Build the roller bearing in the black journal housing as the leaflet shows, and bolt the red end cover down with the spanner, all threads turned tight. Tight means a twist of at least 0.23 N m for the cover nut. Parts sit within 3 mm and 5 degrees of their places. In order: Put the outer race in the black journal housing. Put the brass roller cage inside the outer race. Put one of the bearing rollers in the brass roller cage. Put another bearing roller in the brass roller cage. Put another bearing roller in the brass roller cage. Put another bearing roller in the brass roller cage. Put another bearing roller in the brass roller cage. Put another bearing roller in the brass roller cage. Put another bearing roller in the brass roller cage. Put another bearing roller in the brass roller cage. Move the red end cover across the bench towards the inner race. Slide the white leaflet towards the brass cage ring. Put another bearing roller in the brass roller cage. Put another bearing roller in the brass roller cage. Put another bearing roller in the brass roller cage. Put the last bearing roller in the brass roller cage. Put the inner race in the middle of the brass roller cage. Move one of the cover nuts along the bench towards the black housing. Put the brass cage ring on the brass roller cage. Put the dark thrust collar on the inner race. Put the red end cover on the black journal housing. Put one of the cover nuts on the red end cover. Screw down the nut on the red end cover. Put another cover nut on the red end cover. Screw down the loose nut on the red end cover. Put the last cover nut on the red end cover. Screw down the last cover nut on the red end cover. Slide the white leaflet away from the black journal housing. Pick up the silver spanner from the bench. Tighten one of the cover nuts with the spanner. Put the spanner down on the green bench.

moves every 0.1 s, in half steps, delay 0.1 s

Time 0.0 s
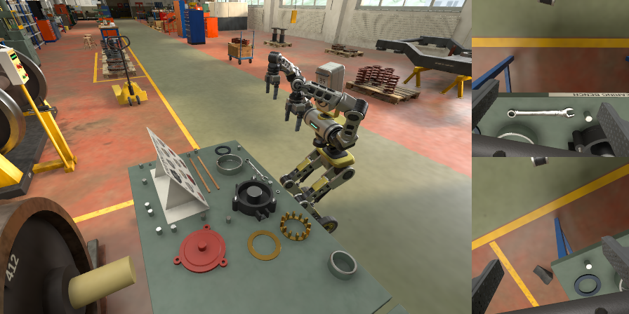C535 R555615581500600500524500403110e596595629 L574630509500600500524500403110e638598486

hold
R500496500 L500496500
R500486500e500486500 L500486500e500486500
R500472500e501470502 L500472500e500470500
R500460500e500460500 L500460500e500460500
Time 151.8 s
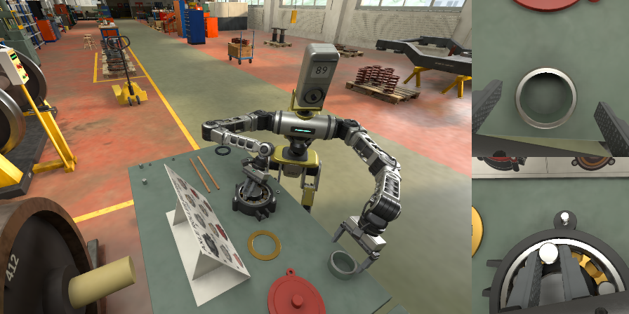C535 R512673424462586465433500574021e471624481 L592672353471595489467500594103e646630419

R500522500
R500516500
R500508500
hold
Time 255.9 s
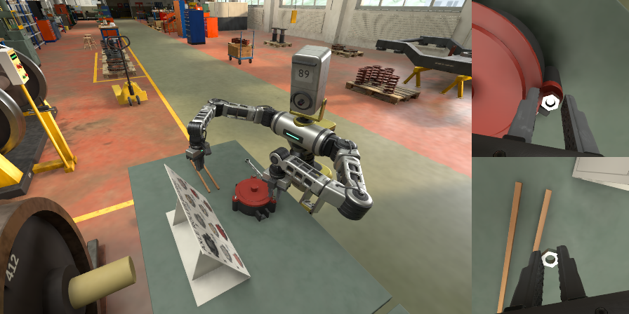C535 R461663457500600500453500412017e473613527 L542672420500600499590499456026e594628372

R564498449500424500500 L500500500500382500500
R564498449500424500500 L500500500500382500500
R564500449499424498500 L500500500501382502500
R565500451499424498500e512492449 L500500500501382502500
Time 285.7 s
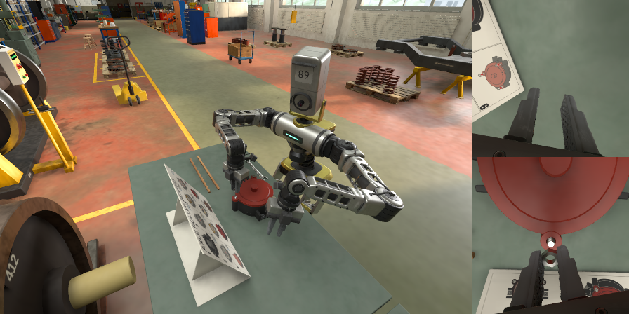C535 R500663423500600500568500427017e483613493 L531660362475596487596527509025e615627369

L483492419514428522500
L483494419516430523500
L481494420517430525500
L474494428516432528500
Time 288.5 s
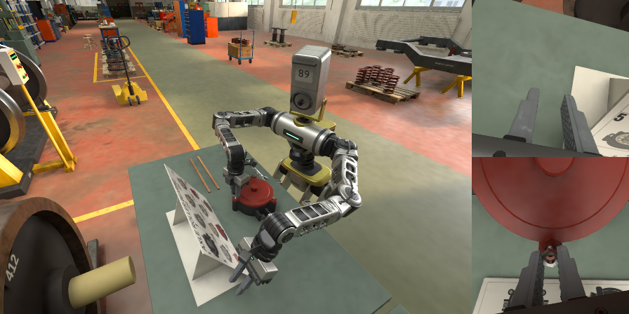C535 R500671422500600500567500426017e483617492 L499658322450582473453500588025e586628375

R500508500
R500504500
R500502500
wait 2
R500502500500542500500
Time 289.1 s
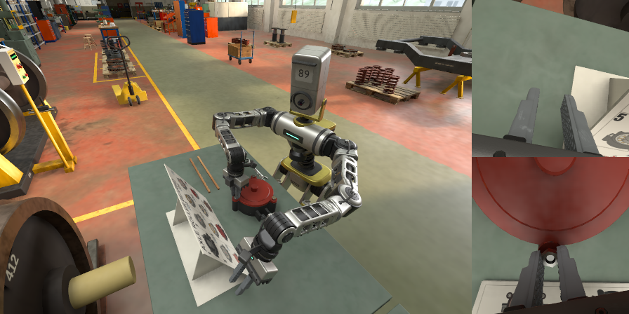C535 R500672422500600500567500426017e483617493 L499658322450582473453500588025e586628375

R500502500500586500500
R500502500501606502500
R500502500501614502500
R500502500500618500500e503484501
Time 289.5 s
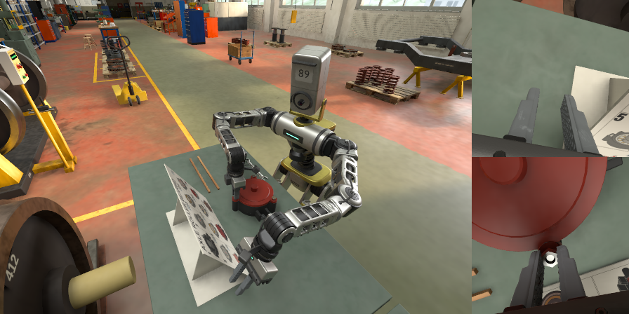C535 R500672422500600500510500401017e483616492 L499658322450582473453500588025e586628375

R500502500500618500500
R500502500500618500500
R500502500500618500500
R500502500500618500500
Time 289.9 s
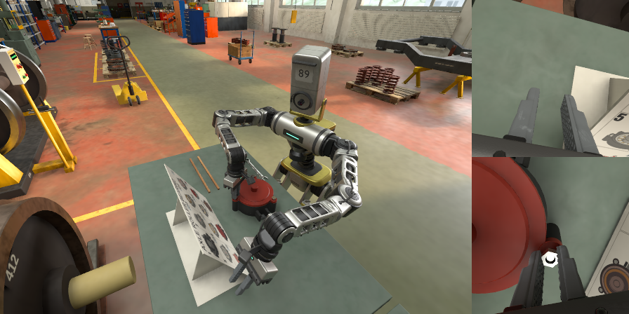C535 R500672422500600500428500430017e484613492 L499658322450582473453500588025e586628375

R500500500500618500500
R500500500500618500500
R500500500501618502500
R500500500501618502500
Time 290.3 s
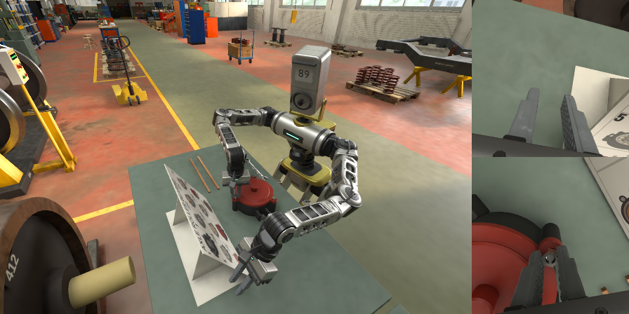C535 R500672422500600500401500513017e484611492 L499658322450582473453500588025e586628375

R501500502500618500500e504482500
R501500502501618502500
R501500502501618502500
R500500500500618500500
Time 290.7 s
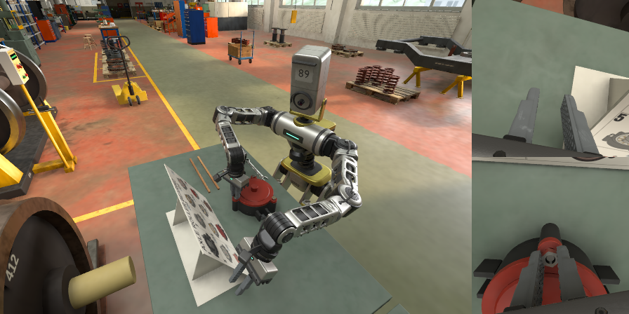C535 R500672422500600500449500586017e485608492 L499658322450582473453500588025e586628375

R500500500500618500500
R500500500501618502500
R500500500501616502500
R500500500500610500500e510478497
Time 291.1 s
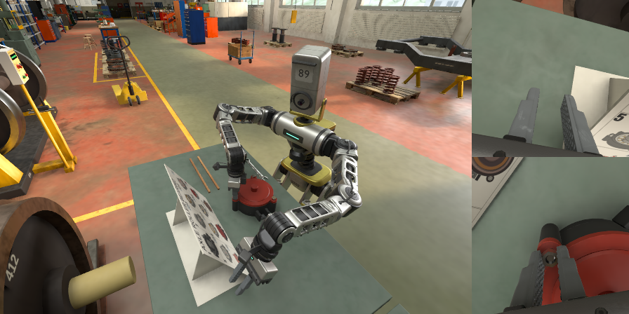C535 R500672422500600500535500594017e487604492 L499658322450582473453500588025e586628375

R500500500500588500500
R500500500500508500500
R500500500500428500510
R500500500500392500500
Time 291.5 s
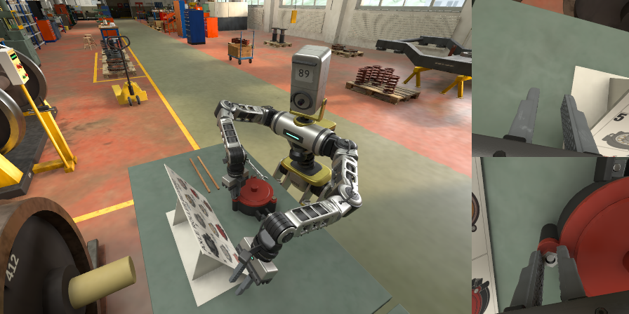C535 R500672422500600500562500579017e487603492 L499658322450582473453500588025e586628375

R500500500500382500500
R500500500499382498500
R500500500499382498500
R500500500500382500500
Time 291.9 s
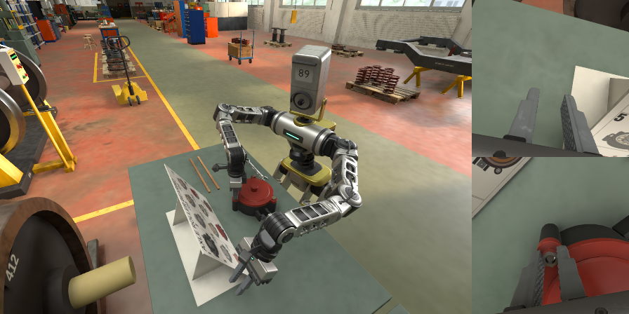C535 R500672422500600500479500598027e485608492 L499658322450582473453500588025e586628375

R502500499500382500500
R500500500500382500500
R498500501500382500500
R500500500500382500500
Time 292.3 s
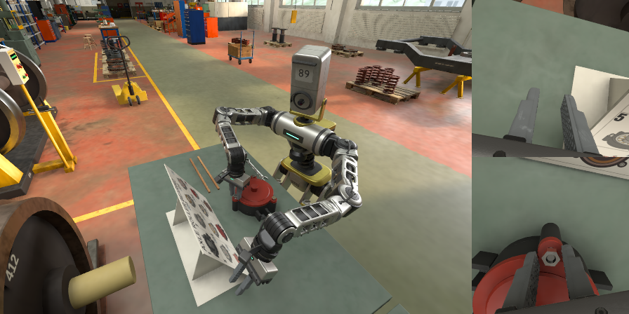C535 R500672422500600500410500544027e484611492 L499658322450582473453500588025e586628375

R500500500500382500500
R500500500500382500500e498506501
R500500500502382499500
R500500500502382499500
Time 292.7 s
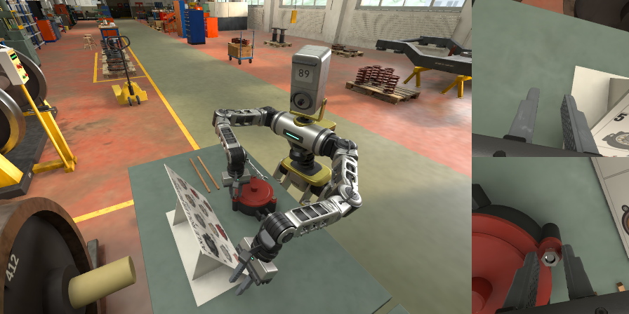C535 R500672422500600500410500457027e484613492 L499658322450582473453500588025e586628375

R500500500499382498500
R500502500499382498500
R500500500500382500500
R500500500500382500500
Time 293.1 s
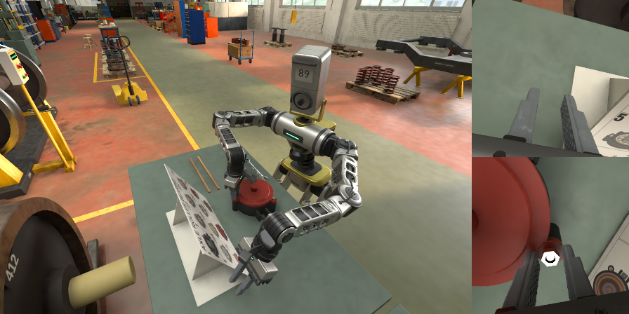C535 R500672422500600500478500402027e483616492 L499658322450582473453500588025e586628375

R502500499500382500500
R500500500500382500500
R500500500500382500500
R500500500502384499500e501498502
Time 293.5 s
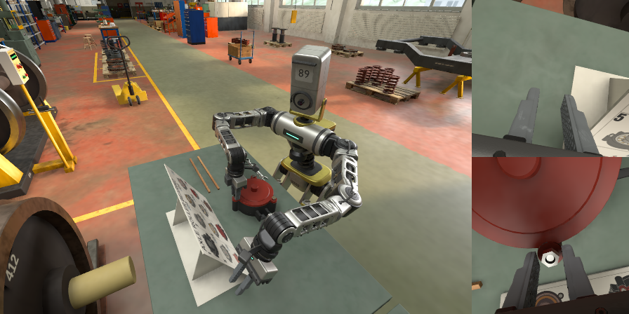C535 R500672422500600500563500422027e483618492 L499658322450582473453500588025e586628375

R500500500502400499500
R500500500500482500500
R500500500500570500487
R500500500500610500500
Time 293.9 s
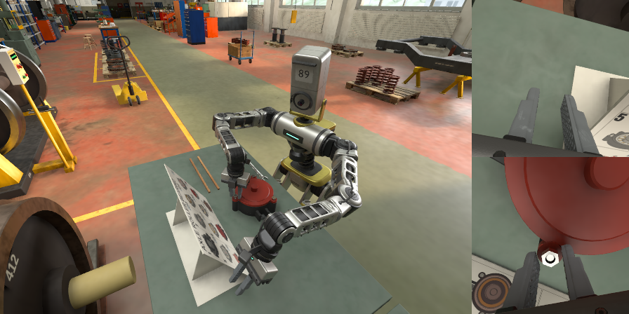C535 R500672422500600500587500450027e483617492 L499658322450582473453500588025e586628375

R500500500500618500500
R500500500500618500500
R500500500501618502500
R500500500501618502500
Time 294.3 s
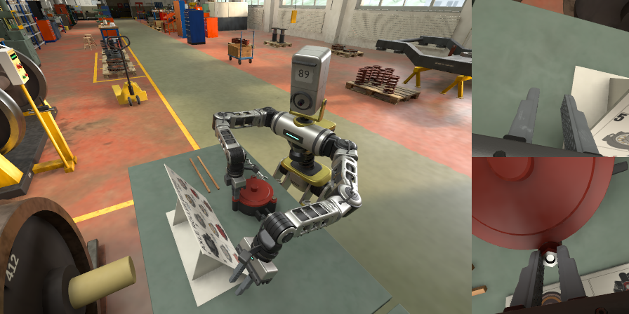C535 R500672422500600500516500401017e483616492 L499658322450582473453500588025e586628375

R500500500500618500500
R500500500500618500500
R500500500501618502500e503484501
R500500500501618502500
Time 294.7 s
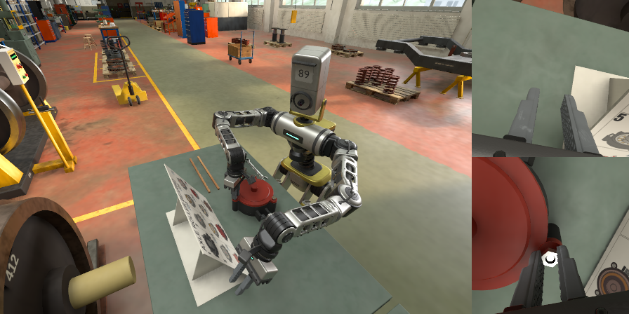C535 R500672422500600500433501426017e483614492 L499658322450582473453500588025e586628375

R500500500501618502500
R500500500500618500500
R500500500500618500500
R500500500501618502500
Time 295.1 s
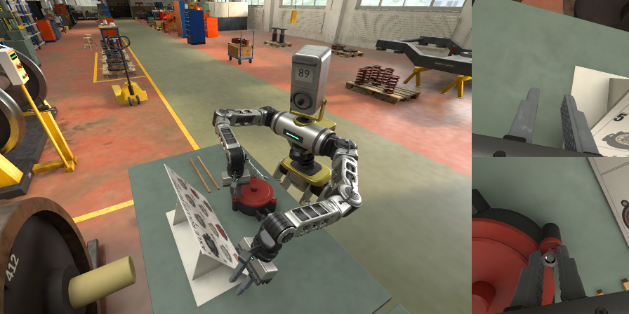C535 R500672422501600500400501507017e484612492 L499658322450582473453500588025e586628375

R500500500501618502500e506482499
R500500500501618502500
R500500500501618502500
R500500500501618502500
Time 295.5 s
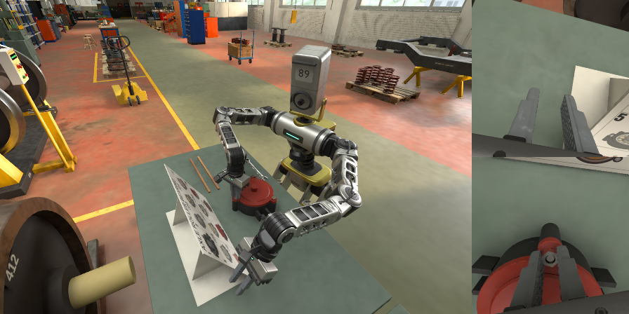C535 R500672422500600500443500582017e485608492 L499658322450582473453500588025e586628375

R500500500501618502500
R500500500501618502500
R500500500501618502500
R500500500500616500500e510476497
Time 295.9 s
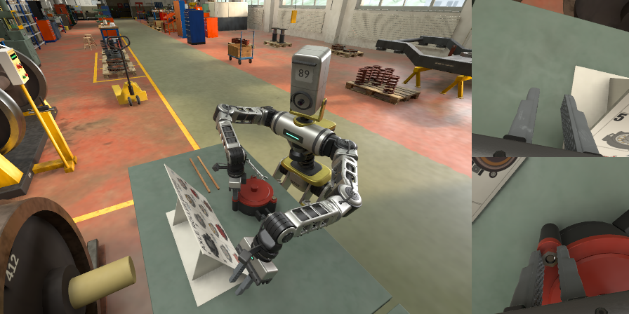C535 R500672422500600501529499596017e486605492 L499658322450582473453500588025e586628375

R500500500500608500500
R500500500500568500500
hold
hold
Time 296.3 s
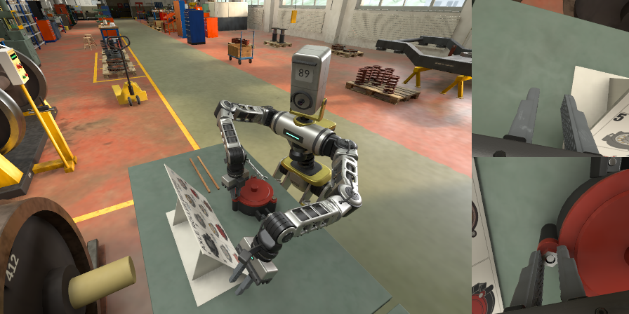C535 R500672422501600500580499560017e487602492 L499658322450582473453500588025e586628375

R500500500500500500500
hold
R500500500500492500510
R500500500500452500500
R500500500500410500500
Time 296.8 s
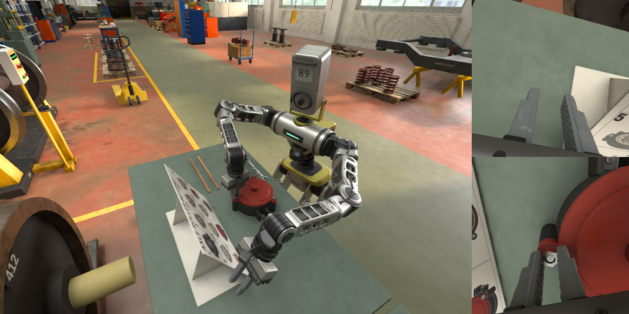C535 R500672422501600500576499565027e487603492 L499658322450582473453500588025e586628375

R500500500500390500500
R500500500500384500500
R500500500500382500500
R500502500500382500500
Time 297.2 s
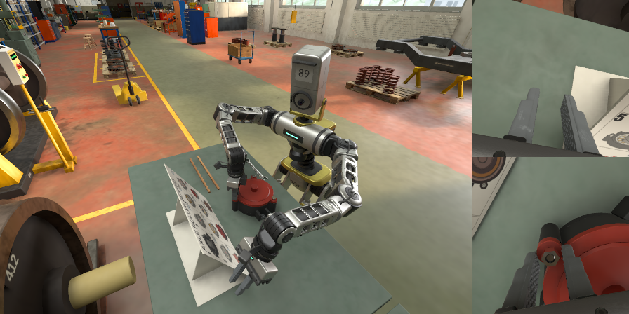C535 R500672422500600501502499600027e485607492 L499658322450582473453500588025e586628375

R500500500500382500500
R500500500500382500500
R500500500500382500500
R500500500500382500500
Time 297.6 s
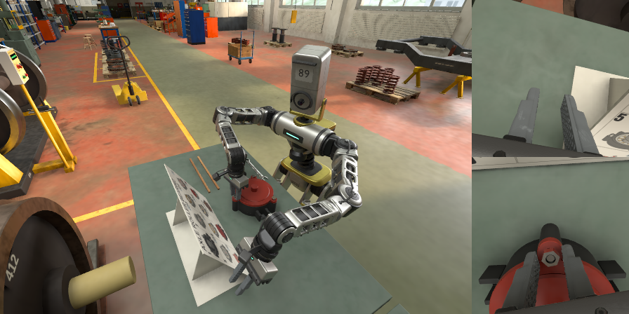C535 R500672422500600500423499564027e484610492 L499658322450582473453500588025e586628375

R500500500500382500500
R500500500500382500500
R500500500500382500500
R500500500500384500500e498506501
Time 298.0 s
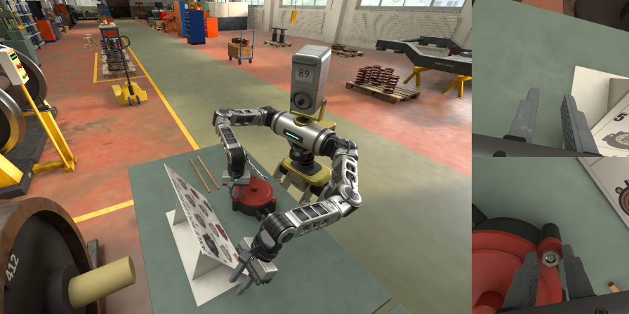C535 R500672422499600500402499479027e483613492 L499658322450582473453500588025e586628375

R500500500500382500500
R500500500500382500500
R500502500502382499500
R500500500500382500500
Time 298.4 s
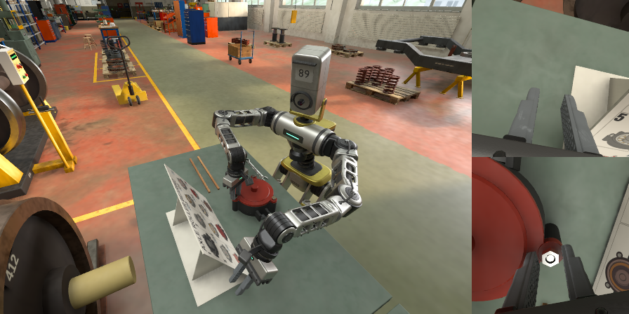C535 R500672422500600499455499411027e483615493 L499658322450582473453500588025e586628375

R500500500500382500500
R500500500500382500500
R502500499500382500500
R500500500500382500500e501500497
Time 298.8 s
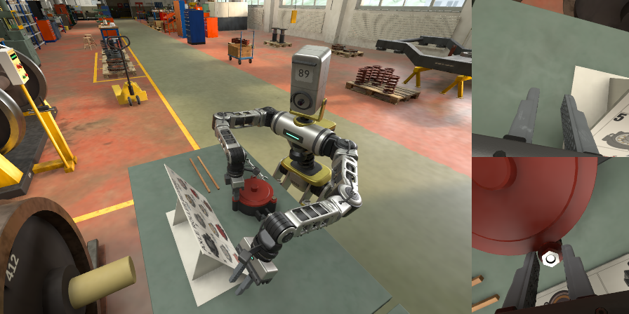C535 R500672422500600499542499409027e482618493 L499658322450582473453500588025e586628375

R500500500500384500500
R500500500501404502500
R500500500501486502500
R500500500500570500487
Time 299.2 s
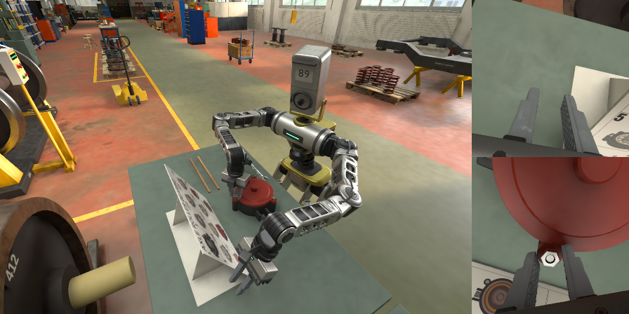C535 R500672422500600500592500460027e483618493 L499658322450582473453500588025e586628375

R500500500500610500500
R500500500500618500500
R500500500500618500500
R500500500498618501500
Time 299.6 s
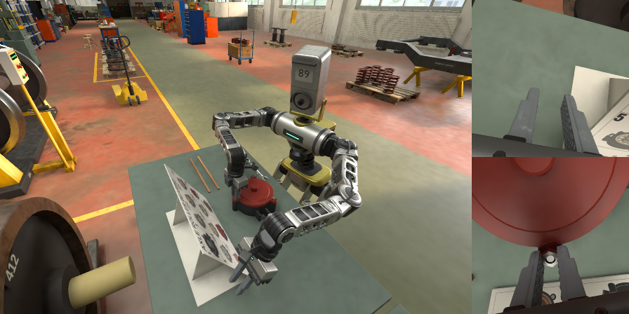C535 R500672422500600500534500406017e483617493 L499658322450582473453500588025e586628375

R500500500498618501500e501488502
R500500500500618500500
R500500500500618500500
R500500500498618501500
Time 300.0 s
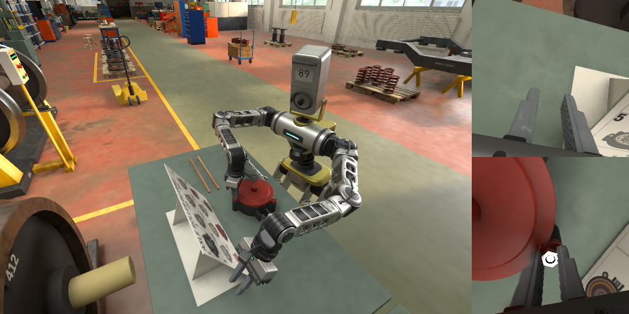C535 R500672422499600500448500415017e483615492 L499658322450582473453500588025e586628375

R500500500498618501500
R500500500498618501500e504482500
R500500500500618500500
R500500500500618500500
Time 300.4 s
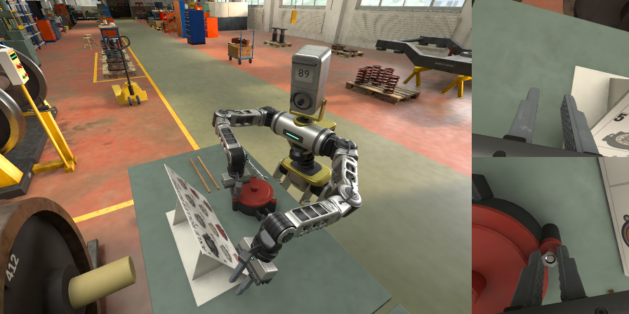C535 R500672422499600500401499488017e484612492 L499658322450582473453500588025e586628375

R500500500498618501500
R500500500500618500500
R500500500500618500500
R500500500500618500500
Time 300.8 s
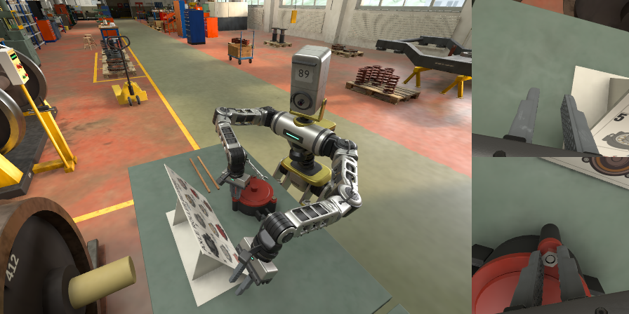C535 R500673422500600500429499570017e485609492 L499658322450582473453500588025e586628375

R500500500500618500500
R500500500501618502500e508480498
R500500500500618500500
R500500500500618500500
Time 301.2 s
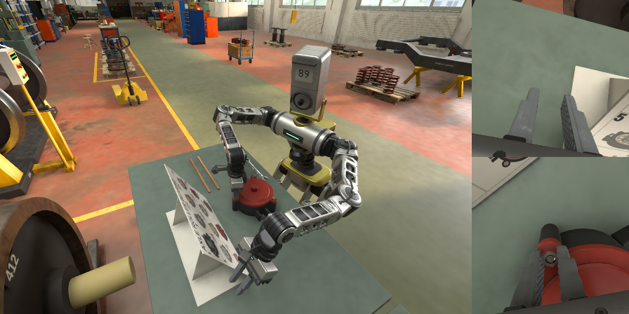C535 R500673422500600501511499599017e486606492 L499657322450582473453500588025e586628375

R500500500500618500500
R500500500500602500500
R500500500501520502500
R500500500500434500510
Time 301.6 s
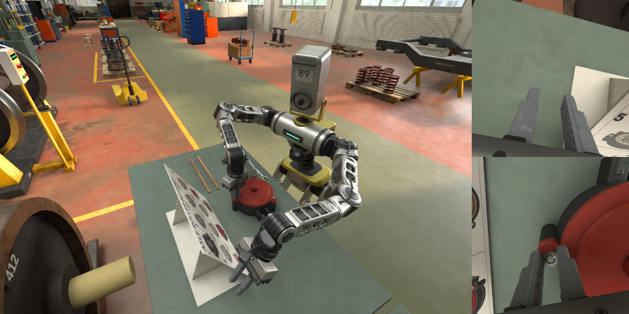C535 R500673422500600500576499565017e487604492 L499658322450582473453500588025e586628375

R500500500500394500500
R500500500500384500500
R500500500500382500500
R500500500500382500500
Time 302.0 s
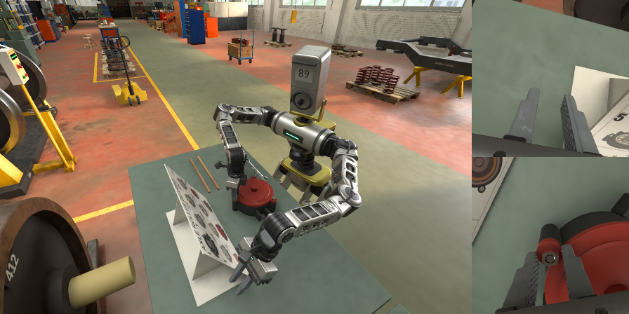C535 R500673422500600500506500600027e485608492 L499658322450582473453500588025e586628375

R500502500500382500500
R500500500500382500500e497508499
R500500500500382500500
R500500500500382500500
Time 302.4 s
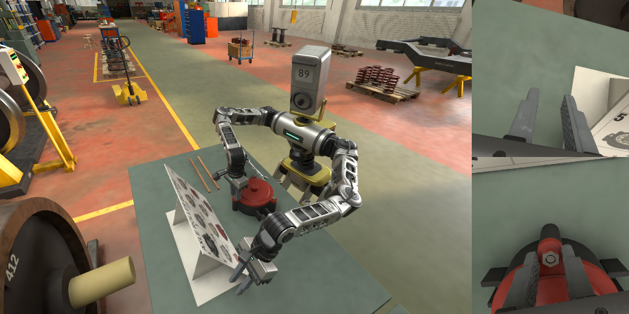C535 R500673422500600500426499567027e484610492 L499657322450582473453500588025e586628375

R500500500500382500500
R500500500500382500500
R500500500500382500500
R500500500500382500500
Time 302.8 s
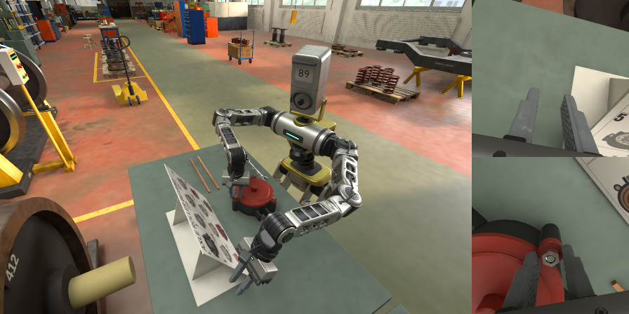C535 R500673422499600500401499483027e483613492 L499658322450582473453500588025e586628375

R500500500500382500500
R500502500500382500500
R500500500500382500500
R500500500500382500500e500500500
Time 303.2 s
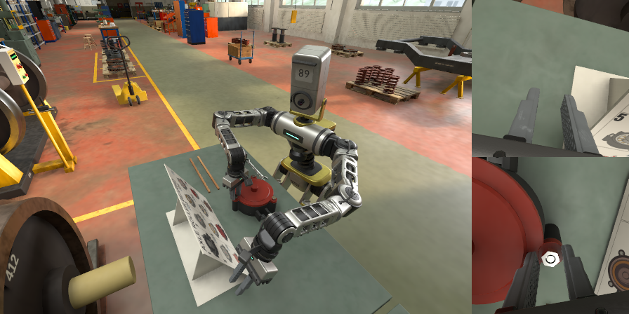C535 R500673422500600499452499413027e483616493 L499658322450582473453500588025e586628375

R500500500502382499500
R500500500501382502500
R500500500500382500500
R500500500502382499500
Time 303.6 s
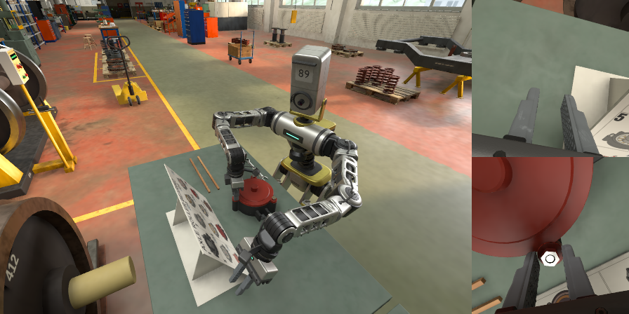C535 R500673422500600499539500408027e483617493 L499658322450582473453500588025e586628375

R500500500500386500500
R502500499500396500500
R500500500500436500500
R500500500500478500500
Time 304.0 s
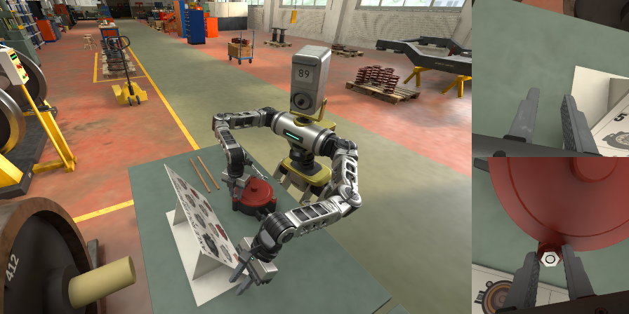C535 R500673422500600500593500463027e482619493 L499658322450582473453500588025e586628375

hold
hold
R500500500500546500487
R500500500500590500500
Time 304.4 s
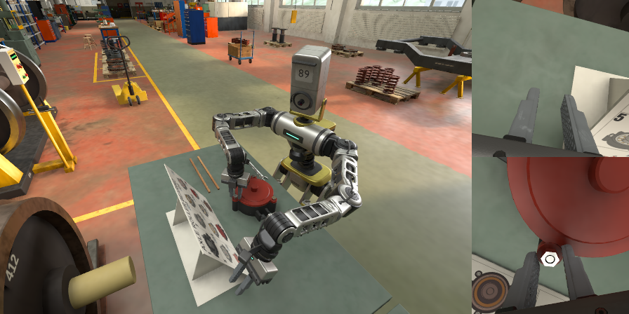C535 R500673422500600500593500463027e482618493 L499658322450582473453500588025e586628375

R500500500500610500500
R500500500500616500500
R500500500500618500500e503488496
R500500500500618500495
